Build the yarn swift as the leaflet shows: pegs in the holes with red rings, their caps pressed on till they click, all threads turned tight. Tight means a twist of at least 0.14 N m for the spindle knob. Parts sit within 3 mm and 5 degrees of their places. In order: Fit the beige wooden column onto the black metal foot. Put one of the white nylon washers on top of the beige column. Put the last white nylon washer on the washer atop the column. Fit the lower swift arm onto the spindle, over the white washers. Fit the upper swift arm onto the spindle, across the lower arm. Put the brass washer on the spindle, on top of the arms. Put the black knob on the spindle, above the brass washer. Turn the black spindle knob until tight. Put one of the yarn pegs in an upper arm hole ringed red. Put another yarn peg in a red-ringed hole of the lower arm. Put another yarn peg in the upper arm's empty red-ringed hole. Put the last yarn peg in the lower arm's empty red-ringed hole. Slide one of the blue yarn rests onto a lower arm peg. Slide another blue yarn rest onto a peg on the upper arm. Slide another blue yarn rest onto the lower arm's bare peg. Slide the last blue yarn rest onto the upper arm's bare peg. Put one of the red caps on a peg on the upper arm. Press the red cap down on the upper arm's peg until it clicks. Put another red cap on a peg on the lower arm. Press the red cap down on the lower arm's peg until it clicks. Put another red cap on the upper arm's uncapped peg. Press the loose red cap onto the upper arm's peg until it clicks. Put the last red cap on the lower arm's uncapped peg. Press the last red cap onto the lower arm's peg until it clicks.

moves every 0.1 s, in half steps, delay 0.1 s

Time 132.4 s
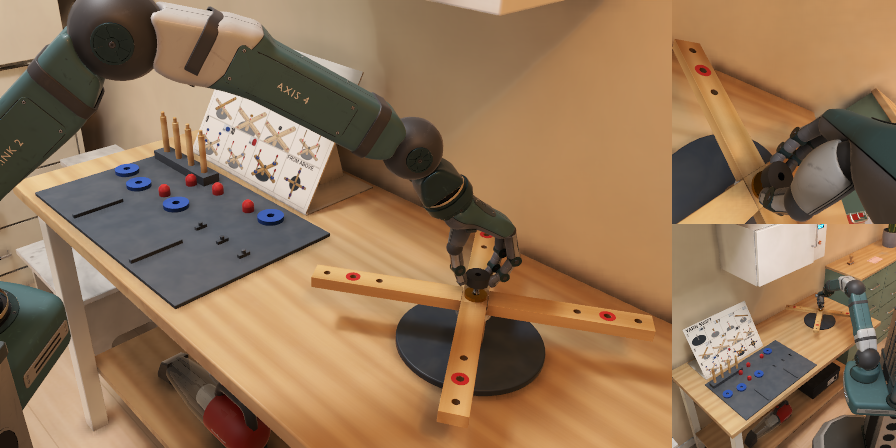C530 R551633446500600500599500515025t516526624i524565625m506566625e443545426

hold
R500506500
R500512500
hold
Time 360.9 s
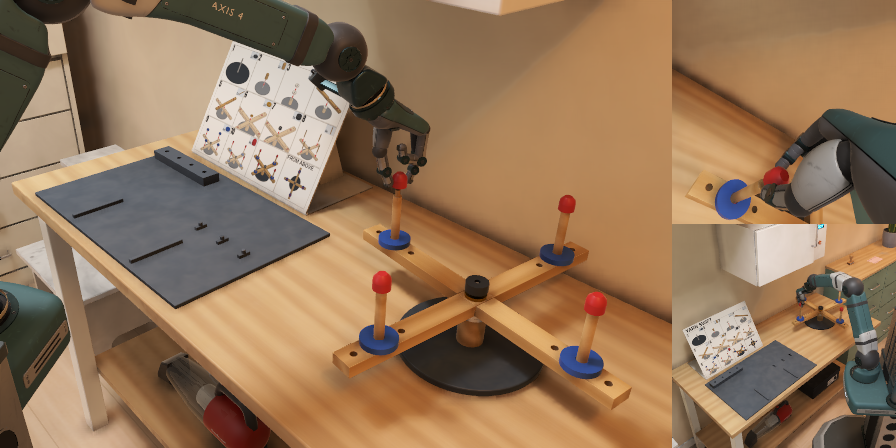C530 R526613483500600499591501541009t516529624i515564626m506544567e424532435

R500510500
R500508500
R500508500
R500508500
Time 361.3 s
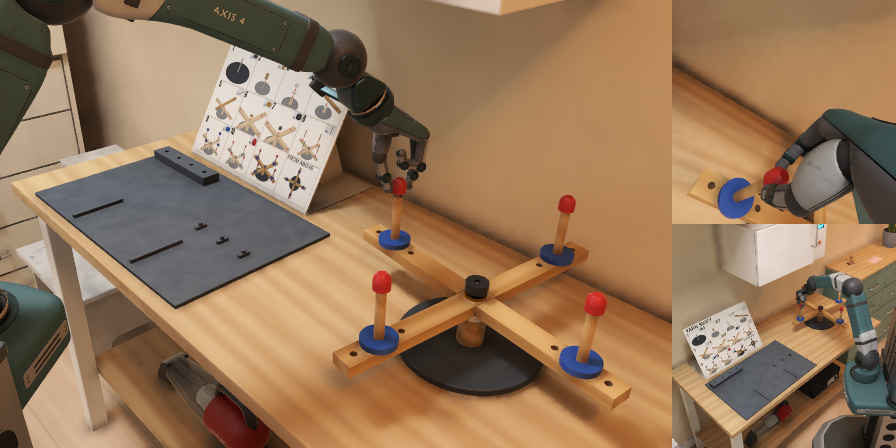C530 R525615483500600499591501541009t516529624i515564626m506544567e425532435

R500508500
R500506500
hold
hold
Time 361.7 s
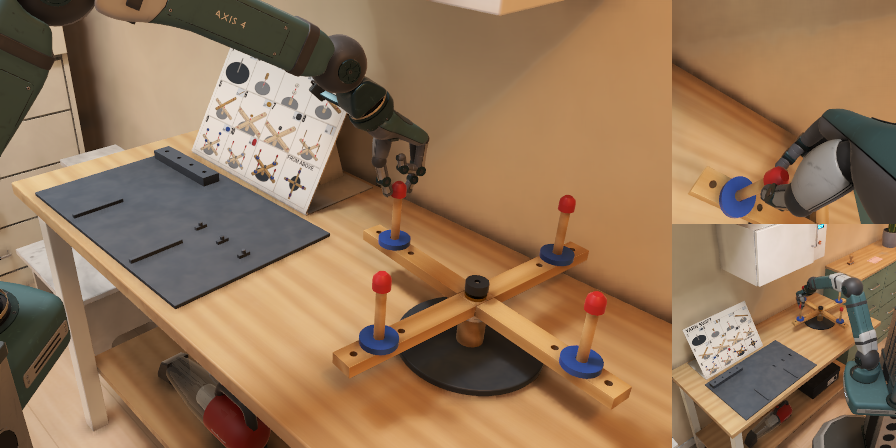C530 R525617483500600499591500541009t516529624i515564626m506544567e425533435

hold
Rt500502499i501497499
Rt500499500i500499500
Rt500498500i500502500
Rt500496500i499505500
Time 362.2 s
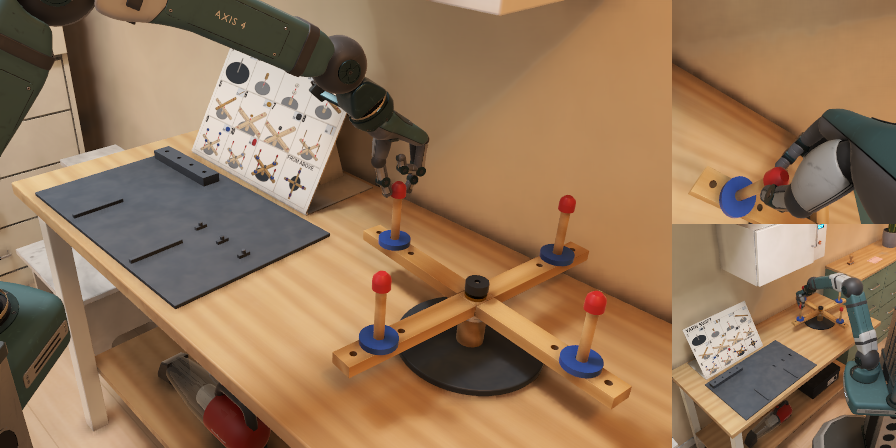C530 R525617483500600499591500541010t516528624i515564626m506544568e425533435

Rt500490500i500511500m500500502
Rt500492500i500509500m500499503
Rt500495500i500505500m500499504
Rm500500504
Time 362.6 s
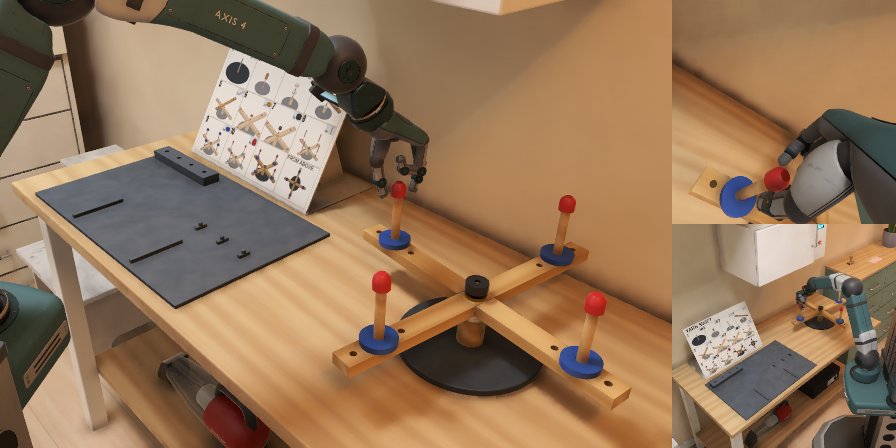C530 R525617483500600499591501541024t515520624i515574626m506543570e425533435

Rm500500503
hold
Rm500500501
hold
R500490500
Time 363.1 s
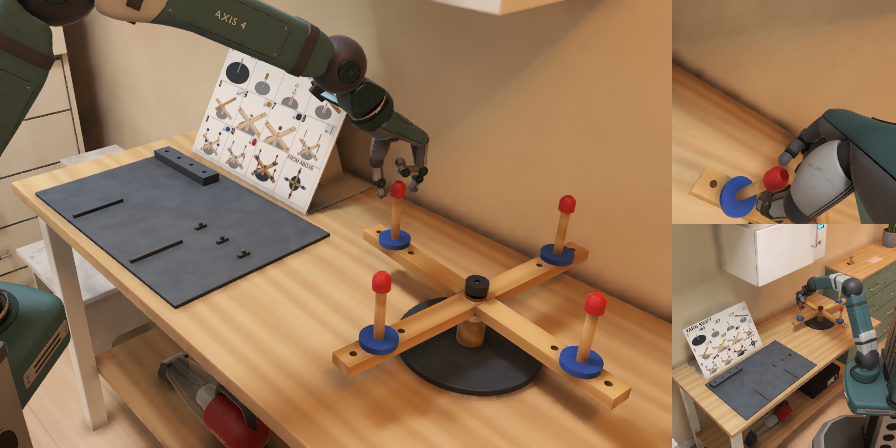C530 R525617483500600499591501541024t515519624i515574626m506543573e425533435

R500474500
R492464496500502500500
R481464491502502500500
R473476485502502500500
